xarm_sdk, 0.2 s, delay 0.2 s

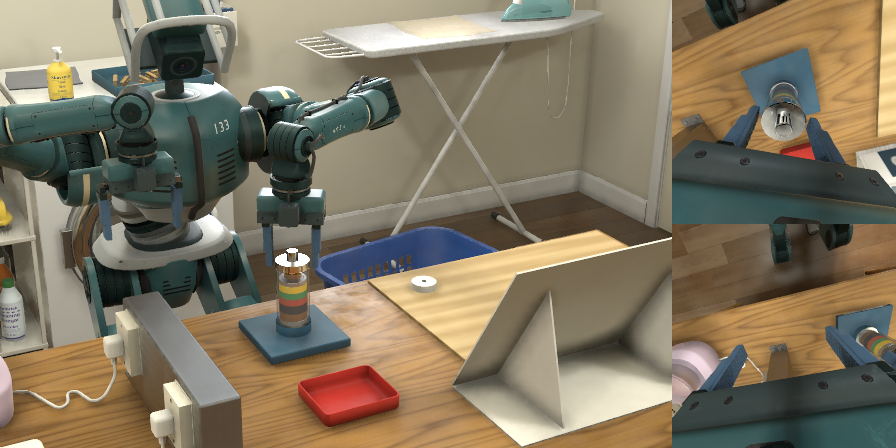R 375 -181 207, 0 0 -100, 0 100 0, 110. L 501 41 152, -1 0 -100, 52 85 0, 67. Base. Camera 2027 -637 902, -83 41 -38, 45 89 0
right.set_servo_cartesian([375.3, -180.5, 207.3, -180.0, 0.0, 180.0])
right.set_gripper_position(850)
left.set_servo_cartesian([500.5, 40.5, 151.9, -180.0, -0.3, 148.4])
left.set_gripper_position(516)
base.move(0.0, 0.0, 0.0)

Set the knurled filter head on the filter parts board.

right.set_servo_cartesian([375.2, -180.6, 207.7, -180.0, 0.0, 180.0])
left.set_servo_cartesian([500.1, 39.3, 152.0, -179.9, -0.4, 97.2])
base.move(-0.2, 0.1, 0.0)
